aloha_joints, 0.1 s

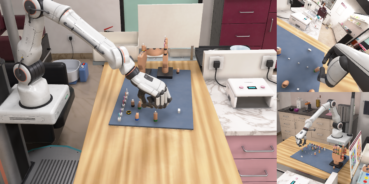R joints 20 16 107 18 21 -36, 688 -173 76, 8 -1 -100, 98 -16 8, 5, tips 25 47 153, 25 85 156, 9 61 104, -14 58 93, -30 56 84. Torso joints 411. Base. Camera 714 -1308 823, -8 86 -50, 100 8 -2
[0.346, 0.274, 1.860, 0.322, 0.362, -0.622, 0.03, 0.025, 0.047, 0.153, 0.025, 0.085, 0.156, 0.009, 0.061, 0.104, -0.014, 0.058, 0.093, -0.030, 0.056, 0.084, 0.411, 0.000, 0.000, 0.000]

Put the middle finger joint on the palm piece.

[0.344, 0.280, 1.864, 0.337, 0.350, -0.630, 0.04, 0.025, 0.047, 0.154, 0.026, 0.086, 0.156, 0.009, 0.062, 0.106, -0.014, 0.057, 0.093, -0.030, 0.055, 0.085, 0.411, 0.000, 0.000, 0.000]
